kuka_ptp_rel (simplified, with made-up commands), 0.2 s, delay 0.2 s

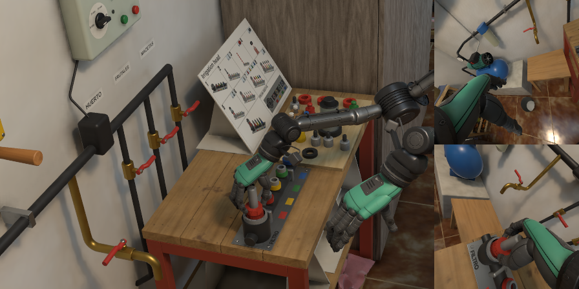R joints 47 13 -34 71 25 -65 10, 642 -83 860, 2 1 -100, 95 31 2, 35, tips 15 21 124, 24 71 125, 6 70 125, -10 43 56, -22 41 51. L joints 55 86 -36 132 67 -81 55, 428 305 1075, 0 0 -100, -99 -17 0, 96, tips 15 12 123, 21 -106 124, 4 -106 125, -13 -107 122, -28 -104 102. Torso joints 283. Base. Camera 594 1346 1970, 7 -84 -54, -99 -1 -11

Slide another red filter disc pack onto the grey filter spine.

R: PTP_REL {A1 0.05, A2 0.00, A3 0.01, A4 0.01, A5 0.02, A6 -0.06, A7 0.00}
R: GRIP(20.2)
R: SET_thumb({thumb_x -0.4, thumb_y -1.2, thumb_z 0.1})
R: SET_middle({middle_x -0.4, middle_y 1.3, middle_z 0.3})
L: PTP_REL {A1 0.01, A2 -0.05, A3 -0.01, A4 -0.03, A5 -0.02, A6 -0.03, A7 -0.02}
